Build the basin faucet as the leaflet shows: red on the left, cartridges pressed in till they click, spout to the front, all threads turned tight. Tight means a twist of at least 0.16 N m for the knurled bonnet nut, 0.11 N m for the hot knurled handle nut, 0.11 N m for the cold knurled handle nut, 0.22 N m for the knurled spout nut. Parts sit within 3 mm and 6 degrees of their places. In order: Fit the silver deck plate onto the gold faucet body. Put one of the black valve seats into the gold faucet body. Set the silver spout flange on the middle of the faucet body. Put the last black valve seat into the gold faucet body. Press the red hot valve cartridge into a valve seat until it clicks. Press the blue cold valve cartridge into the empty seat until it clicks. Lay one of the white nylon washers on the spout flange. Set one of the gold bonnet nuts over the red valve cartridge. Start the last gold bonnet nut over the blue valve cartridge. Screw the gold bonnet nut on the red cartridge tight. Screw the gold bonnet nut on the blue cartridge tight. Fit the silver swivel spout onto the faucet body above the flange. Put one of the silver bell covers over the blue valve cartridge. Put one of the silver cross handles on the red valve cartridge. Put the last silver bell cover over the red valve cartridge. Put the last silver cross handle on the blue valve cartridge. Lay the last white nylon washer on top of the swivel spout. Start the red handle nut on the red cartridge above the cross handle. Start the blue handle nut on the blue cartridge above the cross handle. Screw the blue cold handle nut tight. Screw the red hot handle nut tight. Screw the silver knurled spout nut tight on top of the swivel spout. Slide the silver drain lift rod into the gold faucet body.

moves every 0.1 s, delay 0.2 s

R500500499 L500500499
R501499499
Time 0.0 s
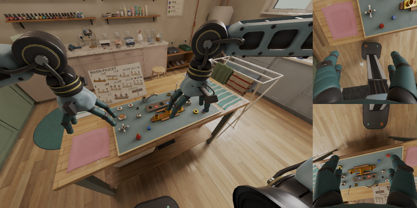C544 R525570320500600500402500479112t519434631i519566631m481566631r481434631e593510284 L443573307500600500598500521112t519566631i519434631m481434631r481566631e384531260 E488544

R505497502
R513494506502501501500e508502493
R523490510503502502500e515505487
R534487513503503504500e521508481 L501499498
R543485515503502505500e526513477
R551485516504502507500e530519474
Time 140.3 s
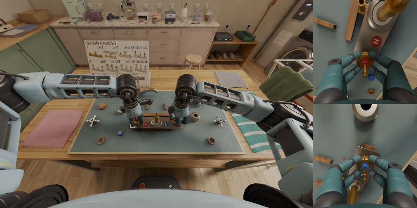C551 R522616321500600500514500401015t519485630i519516630m481515630r481484630e593572294 L471617321500600500513500401014t519515630i519485630m481485630r481516630e401546296 E500551

R500499499500569500500 L500498499499527500500
R500499499500569500500 L500498498500518500500
R500499499500570500500 L501499498500512500500
R500499499500570500500 L501499498500507500500
R500499499500570500500 L500499498500504500500
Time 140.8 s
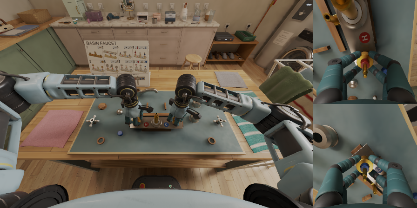C551 R522616321500600500422500438015t519484630i519516630m481515630r481484630e592574293 L471617321500600500471500404014t519515630i519484630m481486630r481516630e401546296 E500551

R500499499500557500500
R500499499500535500500 Li501518492m501517492r501483493
Li501518492m501517492r501483493
Li501518492m501517492r501483493
R500499499500501500500 Li501518492m501517492r501483493
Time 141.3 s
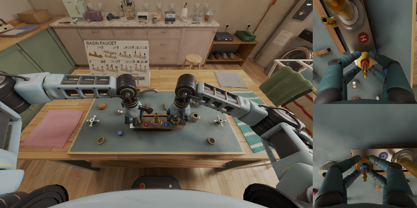C551 R522617321500600499400500504015t519484630i519516630m481515630r481484630e591577293 L471617321500600500468500405014t519515630i519484630m481486630r481516630e401546296 E500551

Li501518492m501517492r501483493
Rt500508498i500486495m500488496r500513495 Lt499493497i501514494m501513495r501487495
Rt500503499i500495498m500496498r500505498 Lt500498499i500505498m500504498r500496498
Rt500499500i500501500m500501500r500499500 Lt500501500i500499500m500499500r500501500
Rt500497500i500503500m500503500r500497500 Lt500503500i500497500m500497500r500503500
Rt500495500i500505500m500505500r500495500 Lt500505500i500496500m500495500r500505500
Rt500494500i500506500m500507500r500494500 L501499499t499508500i500494500m500493500r500507500
Rt499493500i500506500m500507500r500494500 Li500493500m500492500
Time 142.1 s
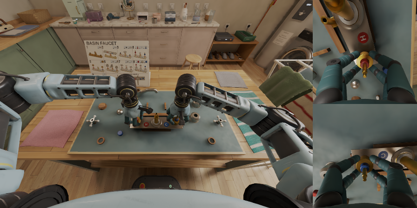C551 R522616321500600499400500506020t519482630i519519631m481518630r481481631e591577293 L471617321500600500468500405020t520517630i519481631m481483631r481518630e401546296 E500551

Rt499496500i500503500m500504500r500497500 Li500496500
R500499499500496500500t500499500 L500498499i500499500m500498500
R500499499500477500500 L500492499
R500499499500455500500 L499483500500497500500
R500500499500439500500t500500501m500500501 L499470503500483500500
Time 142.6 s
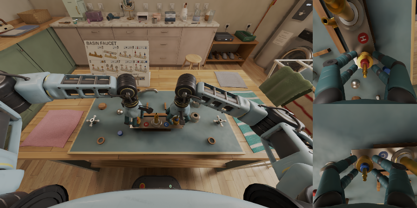C551 R522616321500600499400500498032t519476630i519524631m481524630r481476631e591577293 L471616321500600500468500405033t519524631i519475631m481475631r481524630e401546296 E500551

R500500498500433500500 L499462509500466500500t500505500i500495500m500496500r500505500e500481497
R500499499500431500500 L499461517500451500500
R500499499500431500500 L498466525500441500500
R500499499500430500500 L498476531500437500500
R500500499500430500500 L497484534500435500500
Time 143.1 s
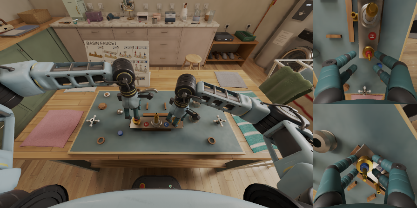C551 R522616321501600500445500417032t519476631i519524631m481524631r481476631e592573294 L471602327500600500518500402041t519529631i519472631m481472631r481528631e401539296 E500551

R500500499500430500500 L497492534500434500500e515493507
R500499499500431500500 L497496534501434501500
R500499498500431500500 L497498533501434501500
R500499499500431500500 L497500533501434501500
R501500499500430500500 L497500533501434500500
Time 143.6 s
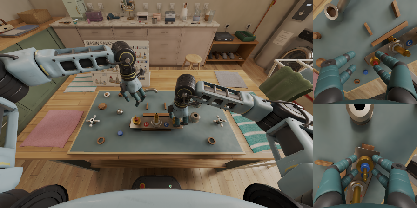C551 R522616321501600500544500410032t519476631i519524631m481524631r481476631e593570294 L470598342500600499592499461042t519529631i519471631m481472631r481529630e407537298 E500551

R500500499500430501500 L497500533501434500500
R500499499500430501500 L497500533501434501500e522498508
R500499498500431500500 L497500534501434501500
R500499499500431500500 L497500537501434501500
R500499499500430500500 L497501539501435501500
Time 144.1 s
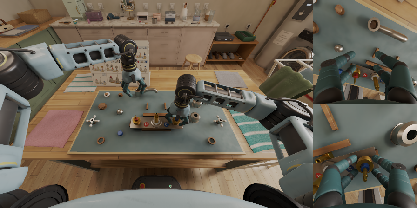C551 R522616321500600500598500482032t519476631i519524631m481524631r481476631e593568294 L469598355500600499588500547042t519529631i519471631m481471631r481529630e413537301 E500551

R500500499500430500500 L497505540501438501500
R500500499500430500500 L496509538501444501500
R500499499500431500500 L497514528502458500500
R500499499499431500500 L498516516502474500500
R500499499499430500500 L499514506502487501500
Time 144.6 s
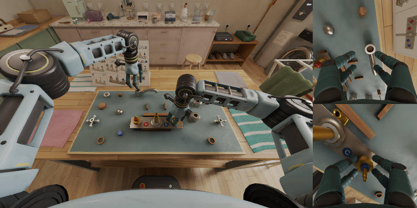C551 R522616321500600501565499576032t519476631i519524631m481524631r481476631e594566295 L467599372500600499517501599042t519529631i519471631m481471631r481529630e427539305 E500551

R499499499500430501500 L499510501
R500499499500430501500 L499505499
R500500499500431500500
R500500499500431500500
R499500499500434500500e499493502
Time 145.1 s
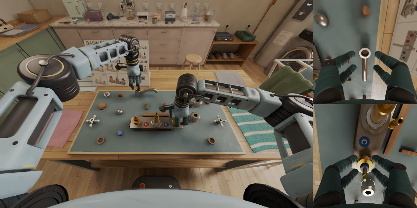C551 R522616321499600500468500595032t519476631i519524631m481524631r481476631e594564295 L467604375500600500500500600042t519529631i519471631m481471631r481529630e432543306 E500551

R500499499500453500500
R500499499
hold
hold
hold
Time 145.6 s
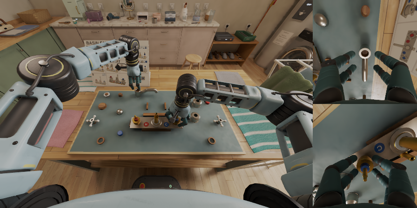C551 R522616321499600500413500550032t519476631i519524631m481524631r481476631e594562295 L467604375499600500500500600042t519529631i519471631m481471631r481529630e432543306 E500551

hold
hold
L500500498
hold
L500500497
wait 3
Rt500507500i500495501m500494500r500505501
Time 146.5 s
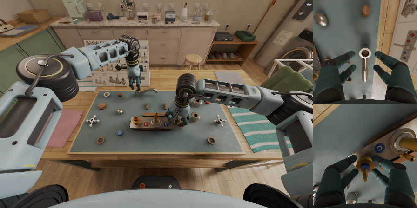C551 R522616321499600500413500550032t519476631i519524631m481524631r481476631e594562295 L467604374499600500500500600042t519529631i519471631m481471631r481529630e431543306 E500551

Rt500511500i500490501r500510501
Rt500506499i500490500
Rt500506500i500494500m500494500r500505500
Rt500503499i500496499m500497499
Rt500508498i500489496m500490497r500510496
Rt500512495i500482492m500484493r500517492
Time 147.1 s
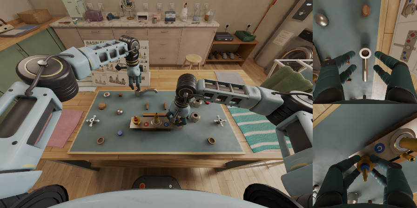C551 R522616321500600500413500550018t519484632i519518632m481518631r481482632e594562295 L467604374500600500500500600042t519529631i519471631m481471631r481529630e431543306 E500551

Rt500514494i500478490m500480491r500521490
R500499499500503500500m500481492r500520491
R500499499500522500500t499510496i500482492m500485494r500517493
R500499499500544500500t499507498i500485495m500488496r500513495
R500499499500561500500
R500499499500567500500t499509497i500483493m500486495r500516494
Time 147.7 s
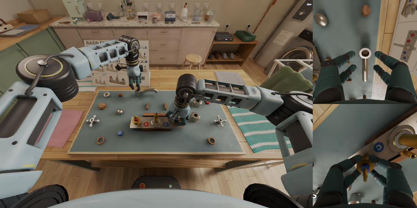C551 R522616321499600499426500568014t519486630i519517631m481516630r481484631e594562295 L467604374500600500500500600042t519529631i519471631m481471631r481529630e431543306 E500551

R500499499500569500500t499511496i500481492m500484494r500517493
R500499499500569499500t499512495i500479491m500482493r500519492
R500499499500569500500
R500499499500569500500i500480491m500483493
R500499499501569500500
